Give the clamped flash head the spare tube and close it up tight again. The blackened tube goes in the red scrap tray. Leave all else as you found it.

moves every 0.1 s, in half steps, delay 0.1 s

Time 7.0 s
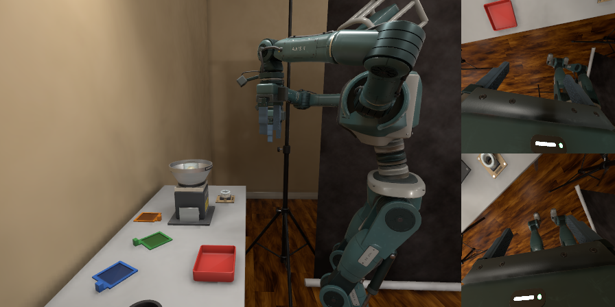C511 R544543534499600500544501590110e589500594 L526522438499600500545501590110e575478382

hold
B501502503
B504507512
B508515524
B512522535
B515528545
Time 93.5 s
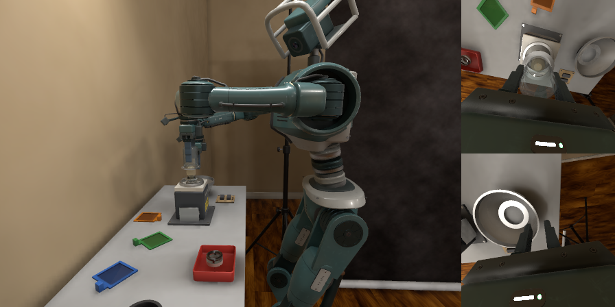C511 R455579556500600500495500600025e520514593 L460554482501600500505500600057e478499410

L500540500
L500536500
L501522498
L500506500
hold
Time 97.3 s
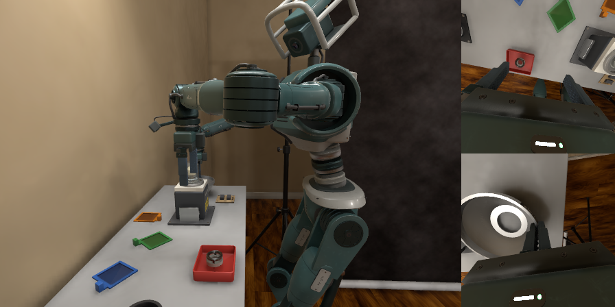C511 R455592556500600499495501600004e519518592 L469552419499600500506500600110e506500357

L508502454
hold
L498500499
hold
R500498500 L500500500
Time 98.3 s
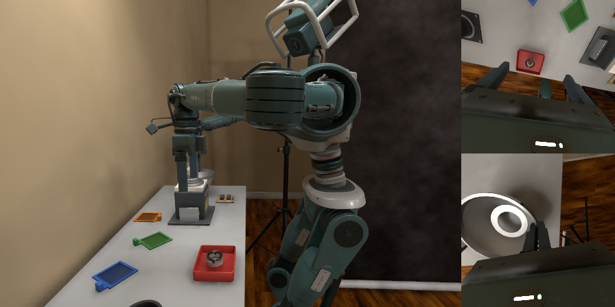C511 R455580556500600500495500600004e520515593 L470552411500600500506500600110e514501351

R501386498
R501384498
R499384496
R500388481
R501396462
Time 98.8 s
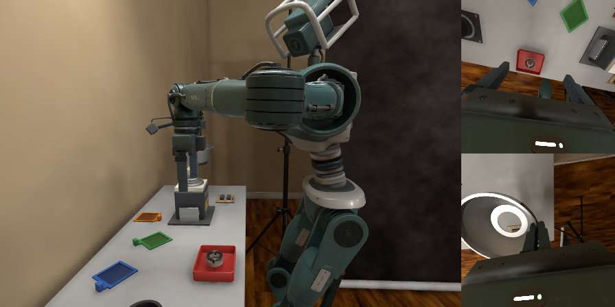C511 R456550555500600500495500600004e520505594 L470552411500600500506500600110e514501351

R502416435e467462473
R503438412e458470464
R505462396e452478455
R505482389
R506496386
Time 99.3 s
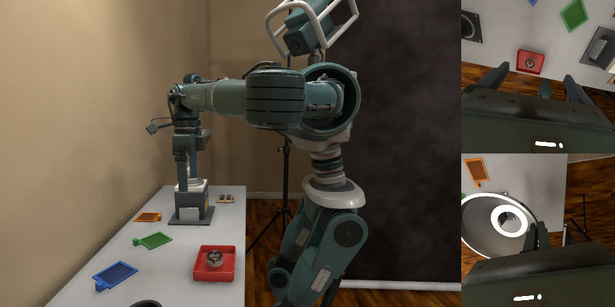C511 R457533535500600501495499600004e511496586 L470552411500600500506500600110e514500351

R506500386e455476442
R506500386e457470436
R504498391497500501500
R504508417
R504520446
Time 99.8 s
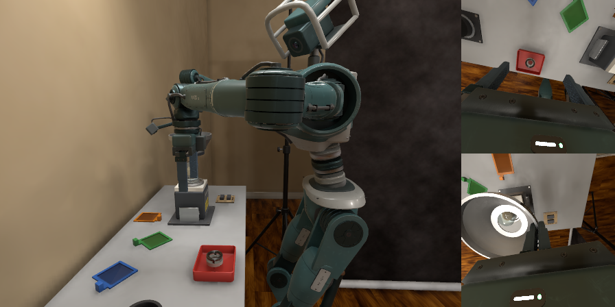C511 R459533505500600501495499600004e498491570 L471552411500600500506500600110e514501351

R502530475
R500534489
R499536497
R500540500
R500544500
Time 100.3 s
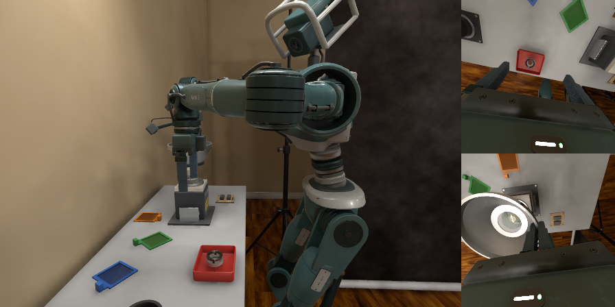C511 R459541500500600500495500600004e495495565 L470552411500600500506500600110e514501351

R502550501
R502552501
R500550500
R500540500
R500528500
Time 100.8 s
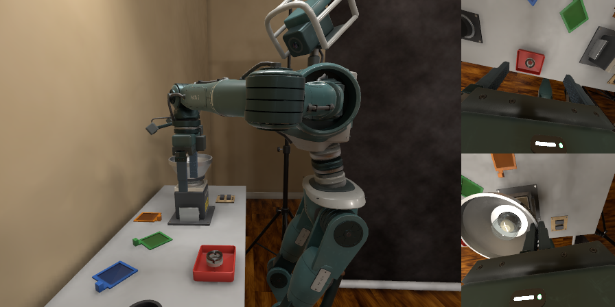C511 R459554500500600500495500600004e495501566 L470552411500600500506500600110e514501351

R499520502
R500518500
R500512500
hold
hold
R517504500500522500500
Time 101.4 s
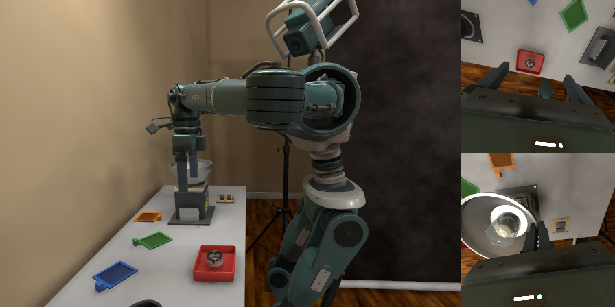C511 R459559500500600500495500600004e496504566 L471552411500600500506500600110e514501351

R532504501500546500500
R539504497500558500500
R539504492502558501500
R538504488502558501500
R535502485500558500500e499496497
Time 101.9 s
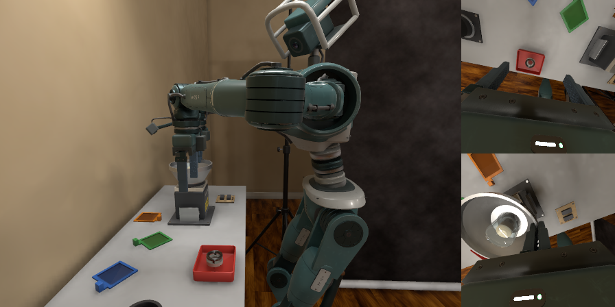C511 R466559500500600499532501595004e497505569 L471552411500600500506500600110e514501351

R535502480500558500500
R531502477500560500500
R528502474502558501500
R525502471502558501500
R521502469500558500500
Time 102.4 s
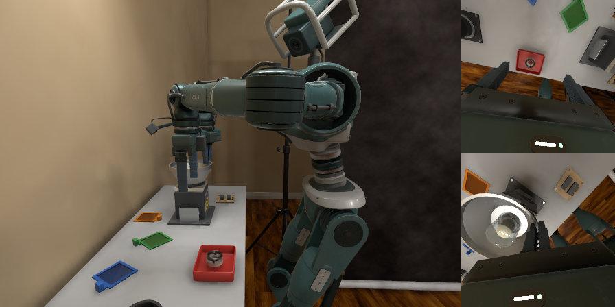C511 R475559494500600499576500565004e496504567 L471552411500600500506500600110e514501351

R518502466500558500500
R515502465500558500500
R511500464500556500500
R507500468500550500500
R503500473500540500500
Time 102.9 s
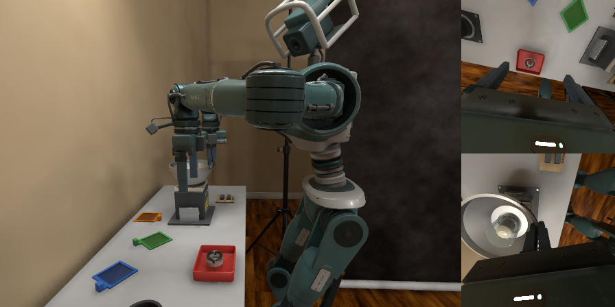C511 R479559485500600500598500518004e493506559 L470552411500600500506500600110e514501351

R502500484500524500500
hold
hold
hold
R501500498
R501500503500500500520
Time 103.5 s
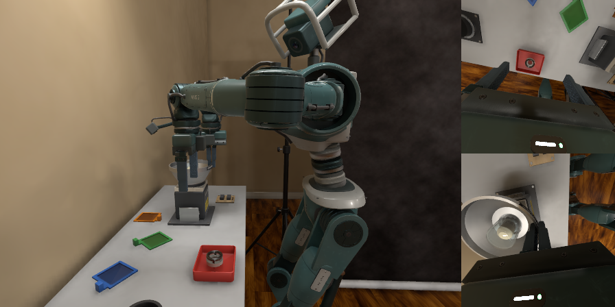C511 R479559483500600500600500499004e491506556 L470552411500600500506500600110e514501351

hold
hold
R499500502
R499496502498500499503
R500476500
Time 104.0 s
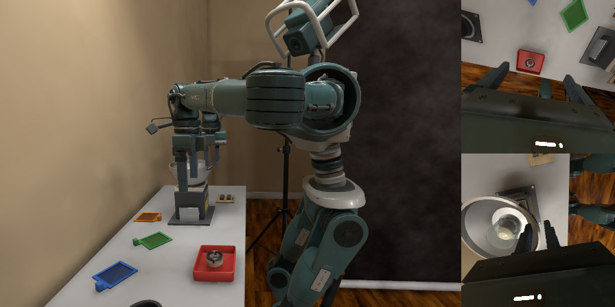C511 R480559483500600501600500499024e492506557 L471552411500600500506500600110e514501351

R501456504500500500516
R508450531
R519458560500500500526
R526476581
R527490590500500500528
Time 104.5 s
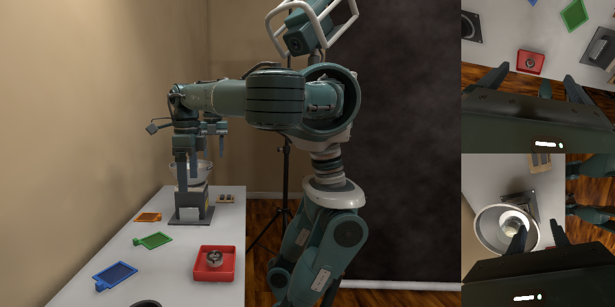C511 R482550489500600500600500499052e494501563 L470552411500600500506500600110e514501351

R529496591e557496586
R529498591501500498528e562496583
R529498593e569498580
R529498591502500501522e574500573
R527498580e572500561
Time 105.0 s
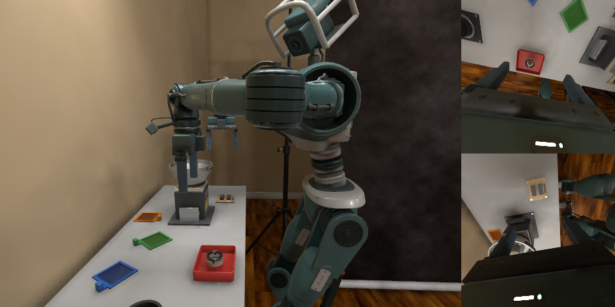C511 R489548513500600499600500499097e510501586 L470552411500600500506500600110e514500351

R520498562e560500547
R511498536501500498500
hold
hold
hold
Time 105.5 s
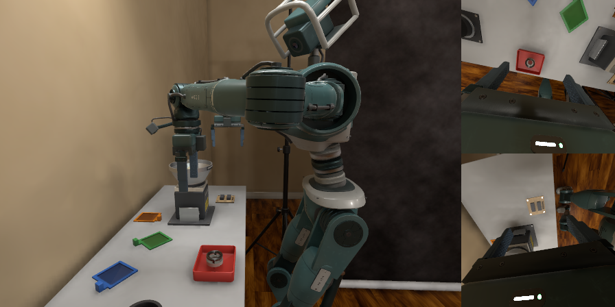C511 R493548527500600500600500499110e522501596 L471552411500600500506500600110e514501351

R500500500
hold
hold
hold
hold
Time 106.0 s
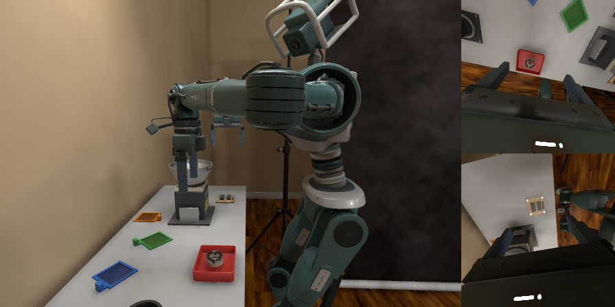C511 R493548527500600500600500499110e522501596 L470552411500600500506500600110e514501351

hold
hold
hold
hold
hold
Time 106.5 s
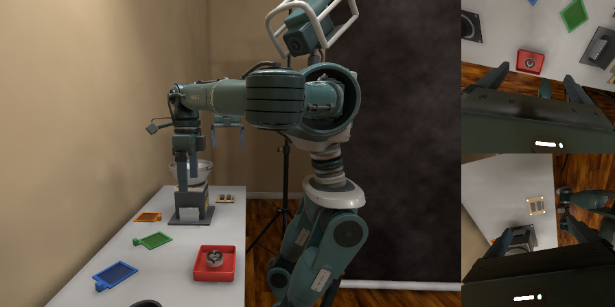C511 R493548527500600500600500499110e522501596 L471552411500600500506500600110e514501351

done
